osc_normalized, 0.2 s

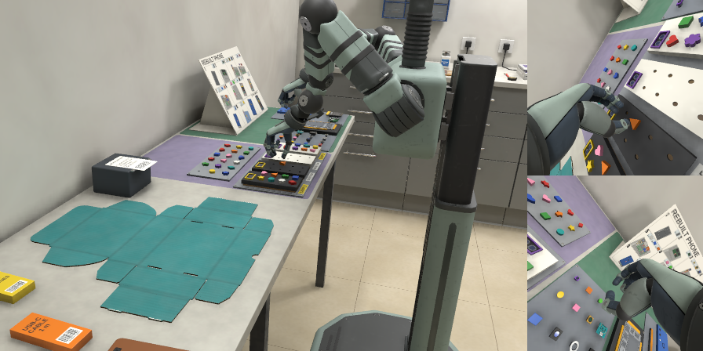R 448 -291 111, 0 1 -100, 100 1 0, 5, tips 14 26 91, 15 52 92, 5 37 62, -9 33 55. L 403 30 52, -1 0 -100, -98 20 1, 20, tips 12 -23 104, 20 -56 105, 5 -56 105, -9 -33 55. Base. Camera 48 1477 557, 25 -90 -36, -96 -28 4

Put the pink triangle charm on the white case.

[0.003, 0.001, -0.001, 0.000, 0.000, 0.000, 0.86, 0.000, 0.000, 0.000, 0.000, 0.000, 0.000, 0.000, 0.000, 0.000, 0.000, 0.000, 0.000, 0.077, 0.000, 0.000, -0.012, -0.004, -0.221, 0.50, 0.000, 0.000, 0.000, 0.000, 0.000, 0.000, 0.000, 0.000, 0.000, 0.000, 0.000, 0.000, 0.000, 0.000, 0.000]
